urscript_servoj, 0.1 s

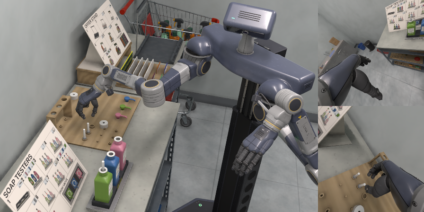R joints -10 85 100 92 -48 -67 -75, 500 -459 124, 0 0 -100, 94 -33 0, 27, tips 15 25 124, 24 68 126, 6 68 125, -10 41 66, -21 39 60. L joints 79 81 -30 116 87 -116 26, 349 350 380, 0 0 -100, -100 0 0, 96, tips 15 12 123, 21 -106 124, 4 -106 125, -13 -107 122, -28 -104 102. Torso joints 636. Base. Camera 1238 943 1286, -52 -63 -57, -80 60 6
servoj([-0.1660, 1.4802, 1.7498, 1.6079, -0.8353, -1.1690, -1.3113]) # right
rq_move(183) # right
set_thumb([0.015, 0.025, 0.124]) # right
set_index([0.024, 0.068, 0.126]) # right
set_middle([0.006, 0.068, 0.125]) # right
set_ring([-0.010, 0.041, 0.066]) # right
set_little([-0.021, 0.039, 0.060]) # right
servoj([1.3844, 1.4147, -0.5261, 2.0250, 1.5184, -2.0213, 0.4511]) # left
rq_move(0) # left
set_thumb([0.015, 0.012, 0.123]) # left
set_index([0.021, -0.106, 0.124]) # left
set_middle([0.004, -0.106, 0.125]) # left
set_ring([-0.013, -0.107, 0.122]) # left
set_little([-0.028, -0.104, 0.102]) # left
set_torso([0.636])
set_base([0.000, 0.000, 0.0000])

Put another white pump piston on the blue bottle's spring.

servoj([-0.1396, 1.4397, 1.7688, 1.5834, -0.7961, -1.1521, -1.3264]) # right
rq_move(184) # right
set_thumb([0.015, 0.026, 0.125]) # right
set_middle([0.007, 0.068, 0.125]) # right
set_ring([-0.010, 0.040, 0.066]) # right
set_little([-0.021, 0.039, 0.059]) # right
servoj([1.3838, 1.4168, -0.5250, 2.0226, 1.5195, -2.0221, 0.4508]) # left
